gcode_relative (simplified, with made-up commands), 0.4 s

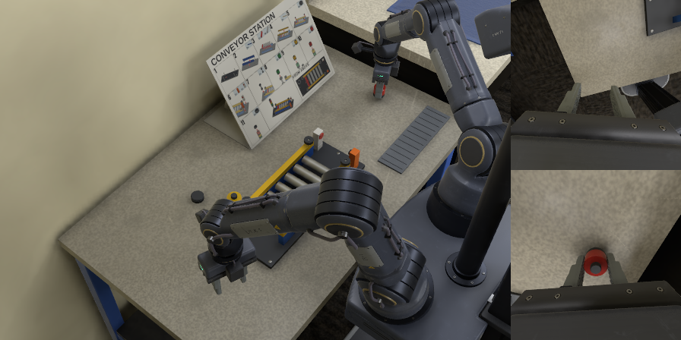R 509 -498 27, 0 1 -100, 40 -91 0, 35. L 336 376 216, 0 0 -100, -36 -93 -1, 48. Base. Camera -191 850 1447, 43 -47 -77, -76 -65 -3

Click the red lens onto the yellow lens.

T1 G91 G1 X-0.2 Y74.0 Z37.9 A0.0 B0.0 C0.0 S0.4
T2 G91 G1 X-0.2 Y0.3 Z-0.1
